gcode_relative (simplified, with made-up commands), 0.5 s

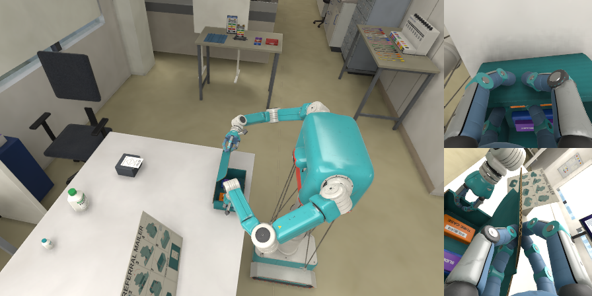R 493 -51 1142, 17 97 -19, 99 -16 3, 0, tips 0 -5 122, 11 0 120, 0 9 122, -6 0 122. L 441 153 938, -3 -16 -99, 79 60 -12, 13, tips 0 15 121, 13 0 122, 0 -12 122, -9 0 122. Base. Camera 415 871 2097, 9 -70 -71, -99 -14 2

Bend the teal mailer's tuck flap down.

T1 G91 G1 X-11.3 Y-0.3 Z-12.6 A0.2 B-19.8 C0.1 S0.0
T1 M100 (index) 0.0 0.0 2.3
T1 M100 (middle) 0.0 0.0 1.0
T1 M100 (ring) 0.1 0.0 -1.1
T2 G91 G1 X0.0 Y0.0 Z0.0 A0.0 B0.0 C0.0 S0.0
